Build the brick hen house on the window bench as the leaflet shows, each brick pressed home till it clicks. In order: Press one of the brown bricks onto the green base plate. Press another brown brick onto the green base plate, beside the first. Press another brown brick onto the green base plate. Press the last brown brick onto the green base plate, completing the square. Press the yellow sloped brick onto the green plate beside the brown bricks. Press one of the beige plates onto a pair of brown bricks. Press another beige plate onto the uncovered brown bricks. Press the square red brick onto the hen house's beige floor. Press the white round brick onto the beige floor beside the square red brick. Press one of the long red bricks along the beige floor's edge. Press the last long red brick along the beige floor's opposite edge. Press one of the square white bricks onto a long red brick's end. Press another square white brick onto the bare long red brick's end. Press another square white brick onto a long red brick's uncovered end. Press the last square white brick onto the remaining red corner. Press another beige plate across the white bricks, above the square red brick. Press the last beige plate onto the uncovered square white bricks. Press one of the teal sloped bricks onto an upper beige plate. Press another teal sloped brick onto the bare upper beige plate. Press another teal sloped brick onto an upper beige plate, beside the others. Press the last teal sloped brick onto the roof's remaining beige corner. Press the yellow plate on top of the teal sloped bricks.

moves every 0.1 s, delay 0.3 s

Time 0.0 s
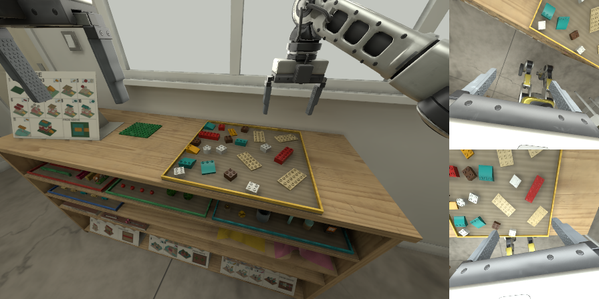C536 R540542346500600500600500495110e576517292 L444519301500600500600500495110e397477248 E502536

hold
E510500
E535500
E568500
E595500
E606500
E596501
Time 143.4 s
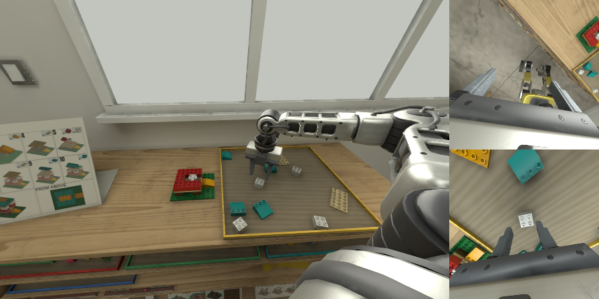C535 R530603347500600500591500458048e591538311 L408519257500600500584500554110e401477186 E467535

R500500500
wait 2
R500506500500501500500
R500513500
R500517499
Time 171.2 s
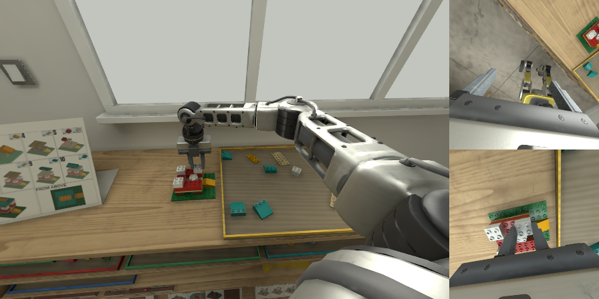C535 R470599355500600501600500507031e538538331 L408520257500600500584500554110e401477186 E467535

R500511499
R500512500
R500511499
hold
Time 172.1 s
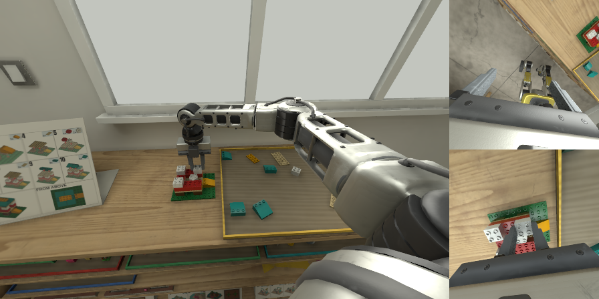C535 R470600355500600502600500507031e538538331 L408520257500600500584500554110e401477187 E467535

hold
R499497500
hold
hold
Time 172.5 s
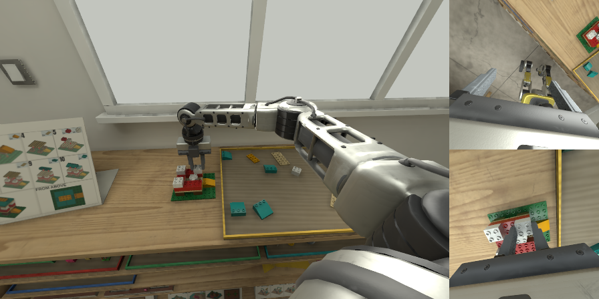C535 R470599355500600501600500507031e538538331 L408519257500600500584500554110e401477186 E467535

hold
R500501500
R500503500500500500514
R500502500500500500512
hold
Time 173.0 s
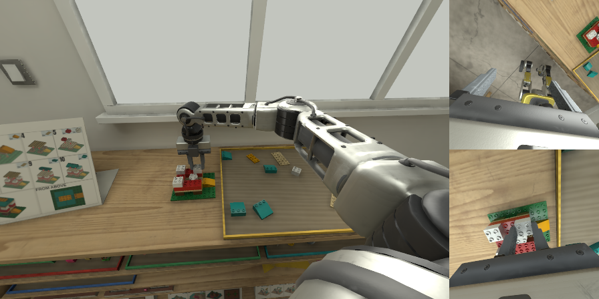C535 R470599355500600501600500507031e538538331 L408519257500600500584500554110e401477186 E467535

hold
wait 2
R501492500
R503482500500501500500
R513477501500502500500
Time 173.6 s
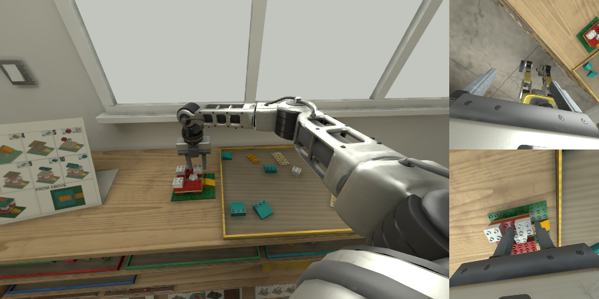C535 R470600355500600501600500507043e538538331 L408520257500600500584500554110e401477186 E467535

R526478502501503500506
R540485504502506500500
R550495505503508500500
R554502505503510500500
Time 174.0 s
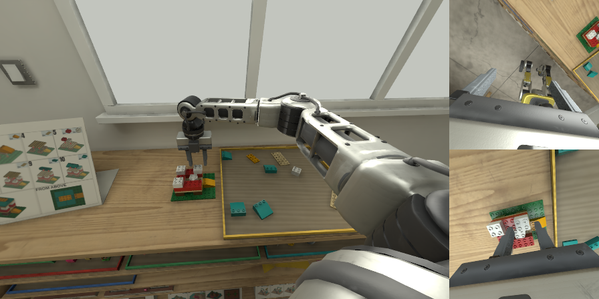C535 R474592355500600502600500505043e544534331 L408520257500600500584500554110e401477186 E467535

R555505505503511500500
R555507505504511499500
R555508505504512499500
R555508505504512499500
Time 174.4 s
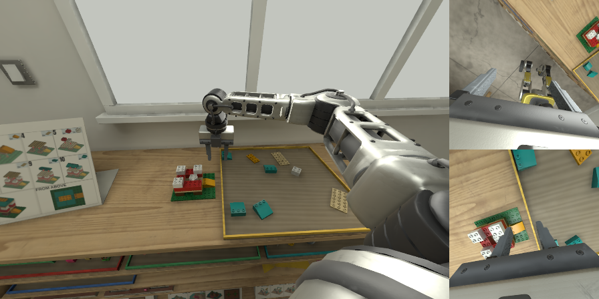C535 R495590357500600506600500492049e565534326 L408520257500600500584500554110e401477186 E467535

R556508506504512498500
R556509505504513498500
R555509505504513498500
R555508505504512498500
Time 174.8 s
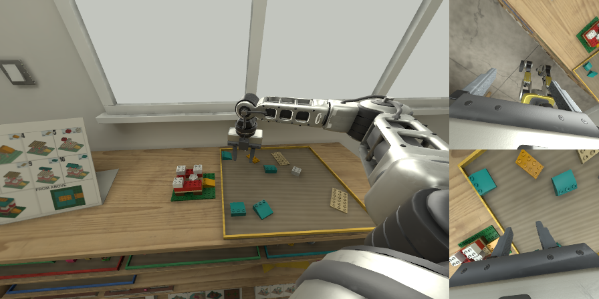C535 R520593359503599512597501475049e584536317 L408520257500600500584500554110e401477186 E467535

R555507505504512498500
R555507505504511498500
R554507504503510498500
R548507504503508498500
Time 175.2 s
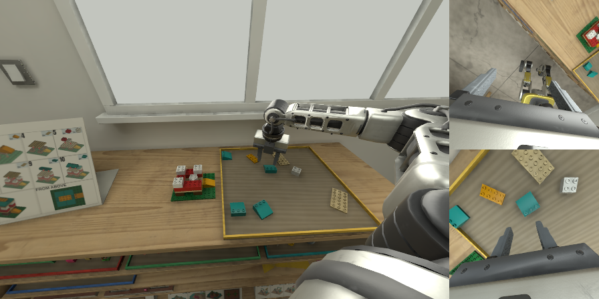C535 R544597361508598517590500457049e597536305 L408520257500600500584500554110e401477186 E467535

R540507504502506498500
R528509502501504499500
R517510501501503499500e504502494
R507507501e501503498
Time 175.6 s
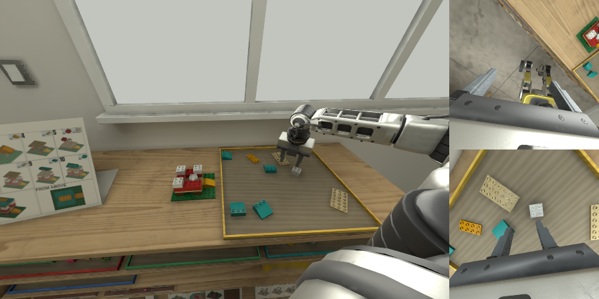C535 R566600363514597521583500445049e604535295 L408520257500600500584500554110e401477186 E467535

Re500501499
hold
hold
R500500500
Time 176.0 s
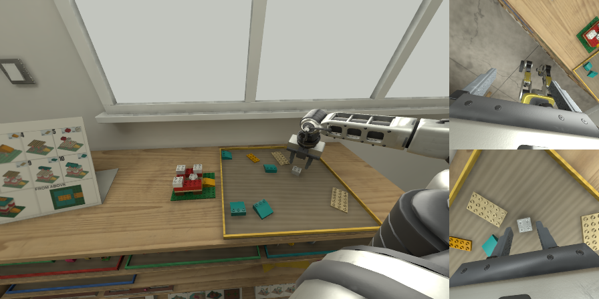C535 R573603363515597521581500442049e605535294 L408519257500600500584500554110e401477186 E467535

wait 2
R500507500500501500500
R500513499
R500516499500501500500
R500515500
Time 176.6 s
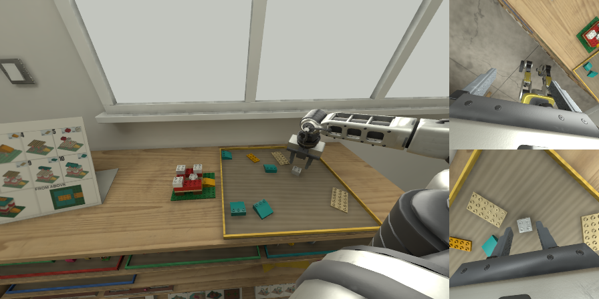C535 R573604363515597521581500442049e605535294 L408519257500600500584500554110e401477186 E467535

R499512501
R500509500
R500505499
hold
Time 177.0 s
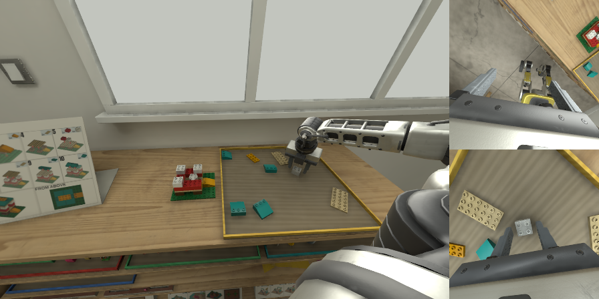C535 R572610363516597521581500441049e604536295 L408519257500600500584500554110e401477186 E467535

hold
R500500500500500500460
R500500500500500500460
R500500500500500500460
R500500500500500500490
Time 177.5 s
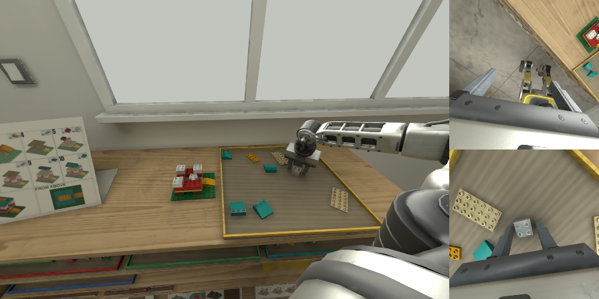C535 R572611363516597521581500441049e604536296 L408519257500600500584500554110e401477186 E467535

R500500500500500500490
R500500500500500500490
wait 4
R500491500
R498481500
R488475497500499500500
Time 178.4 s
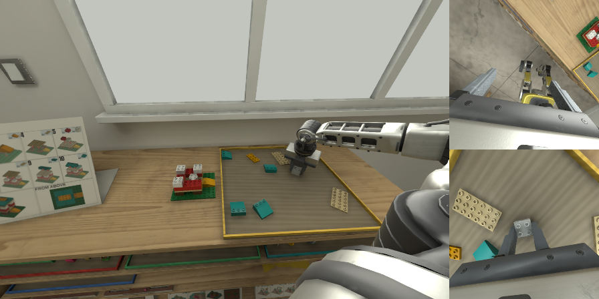C535 R572611363516597521581500441031e604536296 L408519257500600500584500554110e401477186 E467535

R475475494500497500500
R461481491500494500500
R451489489500492500500
R447493487499490500500
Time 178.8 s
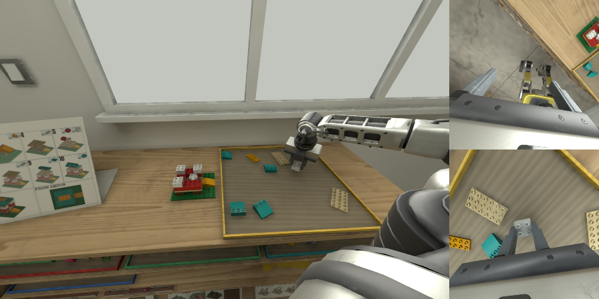C535 R567602362515596522582500443031e604535295 L408519257500600500584500554110e401477186 E467535

R446493487499489500500
R445493487500488500500
R445492487500487501500
R446492487500487501500e471500527
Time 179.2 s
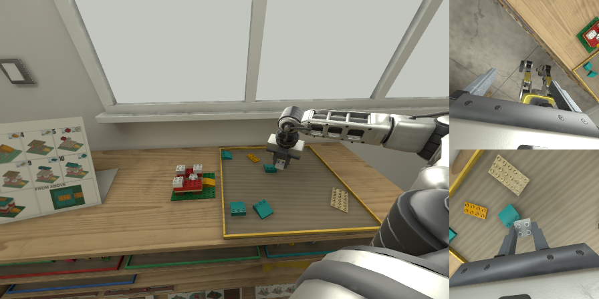C535 R545597356512597523589499455031e598537304 L408519257500600500584500554110e401477186 E467535

R446492487500487500500
R445492487500487500500
R445493486500488500500
R446493487500488501500
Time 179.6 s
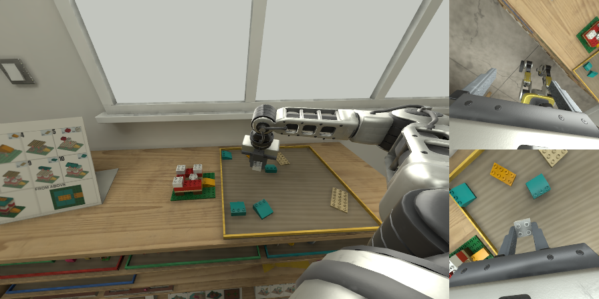C535 R521594351507597525596500473031e585537316 L408519257500600500584500554110e401477186 E467535

R446493487500488501500
R446495487500489500500
R447497487500490500500
R452500488500491501500
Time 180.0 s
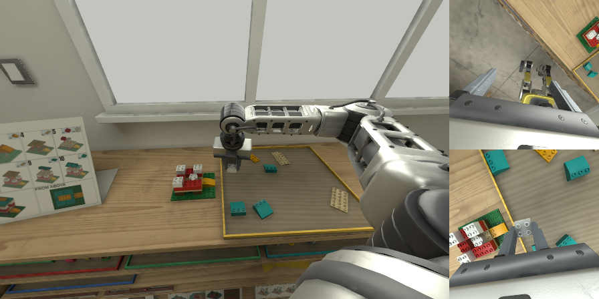C535 R497591345502597526600500491031e567538326 L408519257500600500584500554110e401477186 E467535

R461502490500493501500e466497506
R474506493500495500500e476499503 Le500500500
R485506496500497500500
R492506498
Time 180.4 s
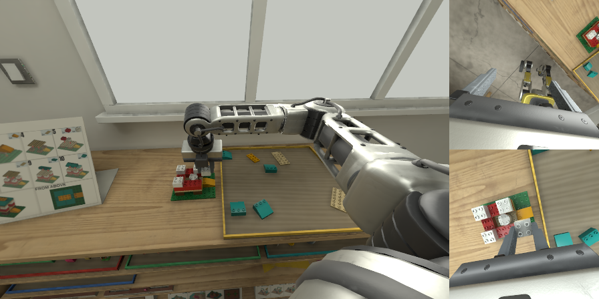C535 R476590340499597526600500504031e549537330 L408518257500600500584500554110e401477187 E467535

R496505500
hold
hold
hold
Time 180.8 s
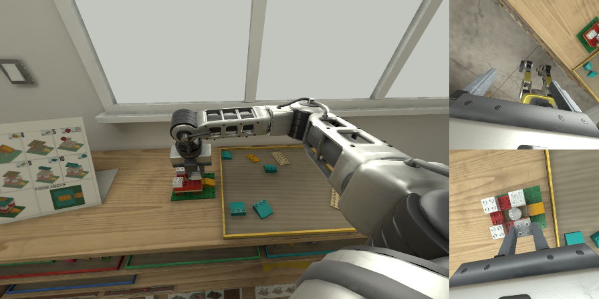C535 R471593339498597526600500507031e544539330 L408519257500600500584500554110e401477186 E467535

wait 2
R500502498
R500506497
R500511497
R500515499
R500512500
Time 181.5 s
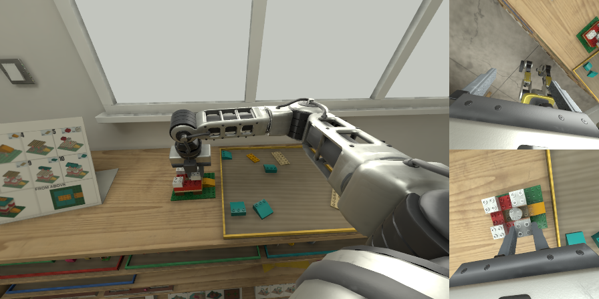C535 R471594339498597526600500507031e544540330 L408519257500600500584500554110e401477186 E467535

R500507500
R499503500501500501500
R499501499
R501501499
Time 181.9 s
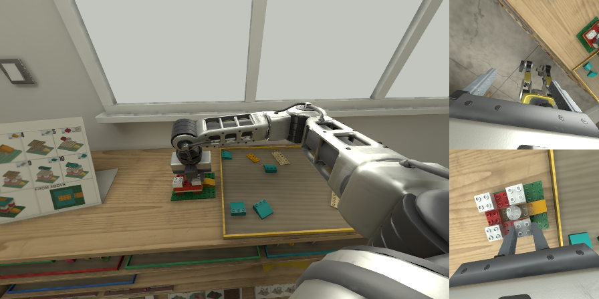C535 R471599338498597526600500507031e544542330 L408519257500600500584500554110e401477186 E467535

R502501500
R502502501
R501502502
R499502502
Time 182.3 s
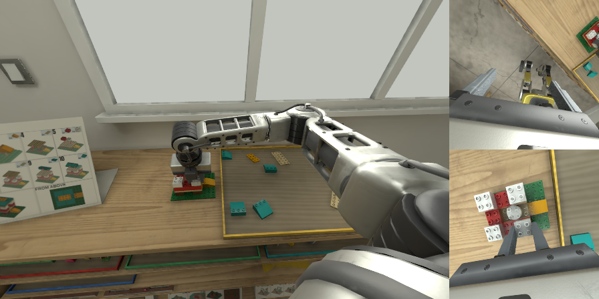C535 R471599338497596527600501507031e545542330 L408519257500600500584500554110e401477186 E467535

R498502502
R498502500
R500502498
R501504498
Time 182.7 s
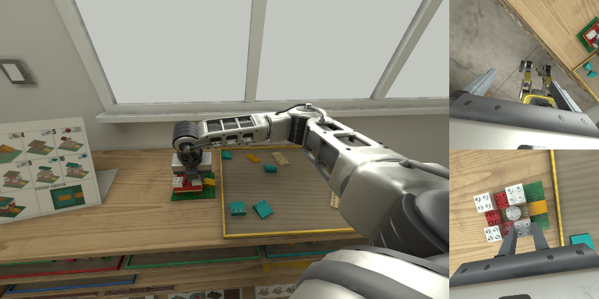C535 R471599339497596527600501507031e544542330 L408519257500600500584500554110e401477187 E467535

R501507500
R501510500
R501511500
R501510500
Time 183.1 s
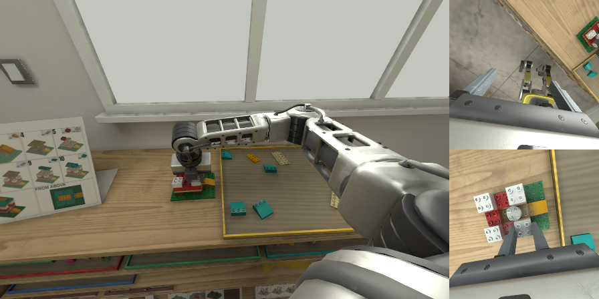C535 R471599339497596527600501507031e544542330 L408519257500600500584500554110e401477187 E467535

hold
hold
R501506500
R501502500
R501499500
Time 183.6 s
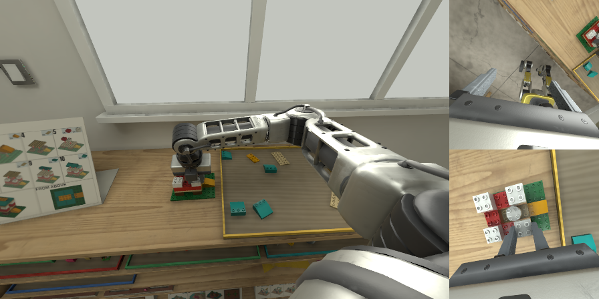C535 R471600339497596527600501507031e544543331 L408519257500600500584500554110e401477187 E467535

R501497500
hold
R500497500
hold
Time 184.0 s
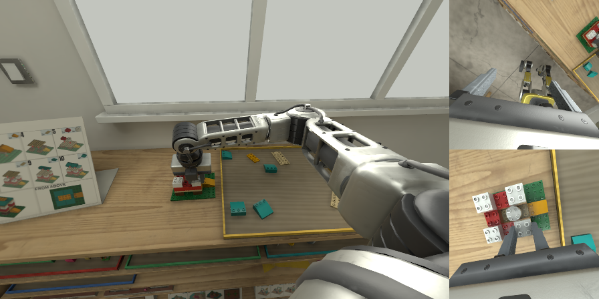C535 R471600338498596526600501507031e544542330 L408519257500600500584500554110e401477186 E467535

hold
R500501500
R500503500500500500514
R500502500500500500512
hold
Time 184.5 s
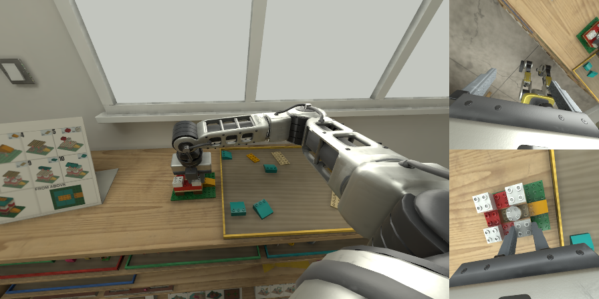C535 R471599338498596526600501507031e544542330 L408519257500600500584500554110e401477186 E467535

hold
hold
hold
R500492500
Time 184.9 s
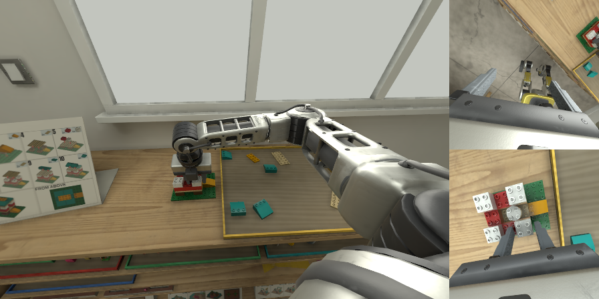C535 R471600338498596526600501507043e544542330 L408519257500600500584500554110e401477186 E467535

R503482500500501500500
R513476499500504500500
R526477498499509500540
R541486498498515500540
R552496498497521500540
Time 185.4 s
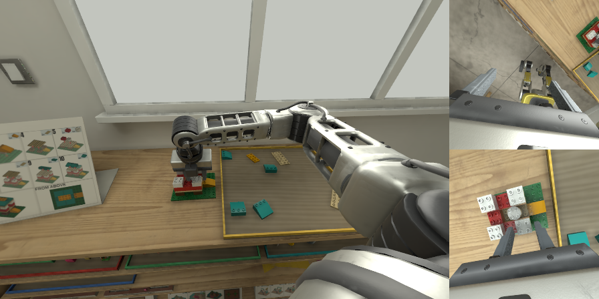C535 R474594338498596526600501505043e547539330 L408519257500600500584500554110e401477186 E467535

R557501497497525500532
R557504496496527500500
R556505496496529501500
R556506496497531501500
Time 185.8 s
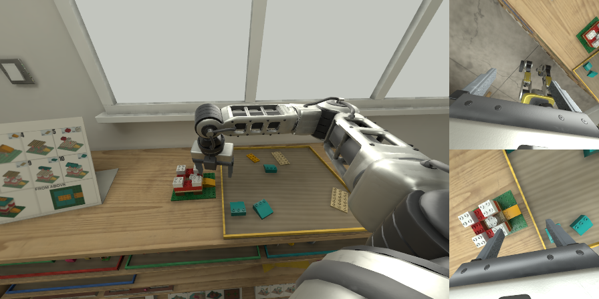C535 R495590337505597523597501475110e564538327 L408519257500600500584500554110e401477186 E467535

R555506496497531502500
R553506496497531502500
R552506496497531502500
R552506496497531503500
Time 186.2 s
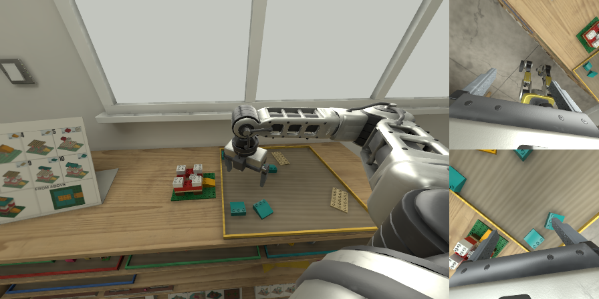C535 R519592335511598514576501435110e584538316 L408519257500600500584500554110e401477186 E467535

R551506496498532503500
R551505496498532503500
R552505496499531504500e528493455
R553506497500531504500e523495454
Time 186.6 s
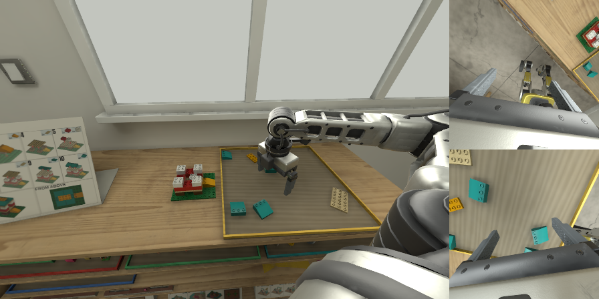C535 R542595333511599505537501407110e601535300 L408519257500600500584500554110e401477186 E467535

R553506497500531503500
R554506497500529503500
R554505497500527503500
R553505498501525503500e507499467
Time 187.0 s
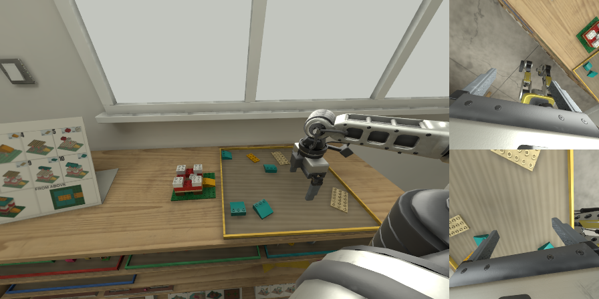C535 R565597331506600500490500400110e611532280 L408519257500600500584500554110e401477186 E467535

R547506498501521502500
R539507498501516501500
R527509499501511500500
R517509500501507500500
